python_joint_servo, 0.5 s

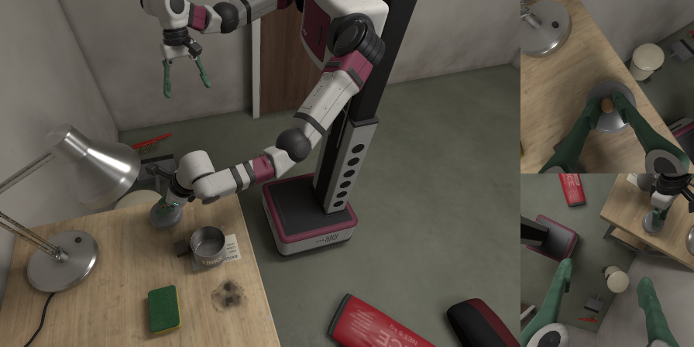R joints 79 -4 50 -149 114 -65, 510 86 1136, -1 28 -96, 98 20 5, 100. L joints 43 35 45 -132 63 -33, 639 322 938, 53 -17 -83, -30 -95 1, 19. Torso joints 817. Camera 523 856 1690, -18 -60 -78, -96 27 1
right.servo_j([1.386, -0.070, 0.874, -2.605, 1.997, -1.132])
right.gripper.move(0.100)
left.servo_j([0.742, 0.604, 0.782, -2.311, 1.105, -0.581])
left.gripper.move(0.019)
torso.move(0.817)

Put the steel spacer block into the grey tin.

right.servo_j([1.388, -0.069, 0.868, -2.603, 1.995, -1.134])
left.servo_j([0.791, 0.571, 0.644, -2.337, 1.007, -0.600])
left.gripper.move(0.000)
